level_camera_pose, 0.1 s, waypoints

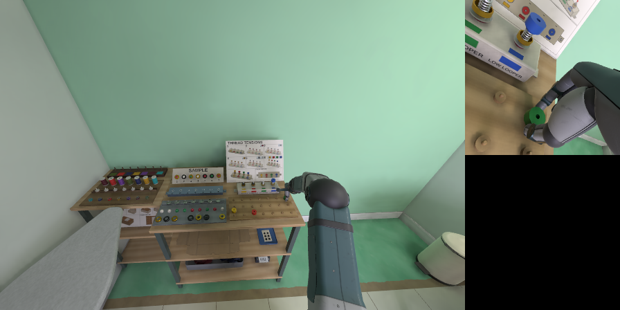R 336 735 692, 0 100 0, 25 0 97, 13, tips 15 25 124, 15 63 125, 6 44 72. Camera 764, 0 52 85, 100 0 0
R584684423500600500525500597013t500500500i500500500m500500500

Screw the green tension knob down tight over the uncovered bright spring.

R583676423499600500526500597000t501512498i502491497m500500496
